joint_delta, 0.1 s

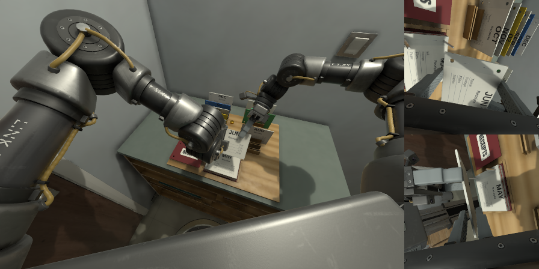R joints 101 50 -108 103 -59 50 99, 430 -232 191, -43 61 -67, 61 -35 -71, 20. L joints 109 -16 -112 116 -57 -41 -84, 433 -151 166, 54 -47 -70, 62 -35 71, 104. Torso joints 801. Base. Camera 125 -14 611, 62 -11 -78, -18 -98 0

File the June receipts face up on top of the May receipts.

R507498497490492510492500 L500503502501502505498490 B500500500
